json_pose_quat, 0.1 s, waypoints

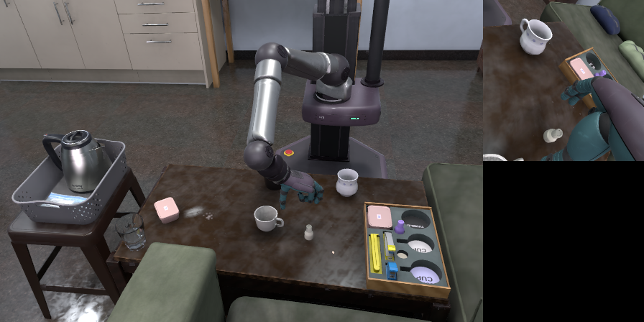R 586 -73 118, -1 1 -100, -42 91 1, 85, tips 15 -3 124, 23 97 126, 6 97 125, -10 40 66, -22 39 60. Base. Camera 1445 7 908, -78 -22 -59, -21 97 -9
{"arm": {"position": [0.586, -0.073, 0.118], "rotation": [0.002, 0.213, -0.977, -0.004], "gripper": 0.085, "thumb": [0.015, -0.003, 0.124], "index": [0.023, 0.097, 0.126], "middle": [0.006, 0.097, 0.125], "ring": [-0.010, 0.040, 0.066], "little": [-0.022, 0.039, 0.060]}, "base": [0.000, 0.000, 0.000]}

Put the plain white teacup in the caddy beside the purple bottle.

{"arm": {"position": [0.586, -0.166, 0.103], "rotation": [0.001, 0.247, -0.969, 0.000], "middle": [0.006, 0.096, 0.126], "ring": [-0.010, 0.040, 0.065], "little": [-0.021, 0.039, 0.059]}}
